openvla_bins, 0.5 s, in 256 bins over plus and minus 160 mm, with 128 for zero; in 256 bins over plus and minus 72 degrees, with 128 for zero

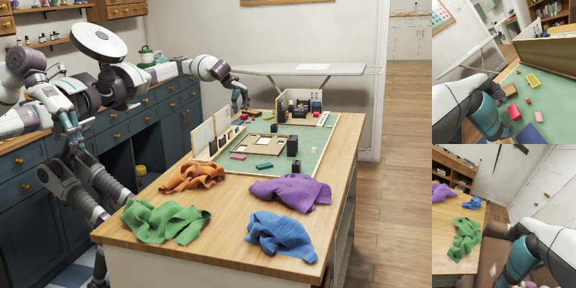R -426 -10 1207, 8 94 34, 68 20 -71, 119, tips 21 -14 152, 30 130 154, 6 130 155. L 128 -191 2243, 7 94 33, -64 30 -71, 51, tips 22 -22 153, 33 -93 155, 9 -93 154. Base. Camera 670, -7 -94 -34

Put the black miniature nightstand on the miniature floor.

128 128 128 128 128 128 255 128 128 128 128 128 128 128 128 128 133 132 128 128 128 128 109 128 128 128 128 128 128 128 128 128 128 128 128
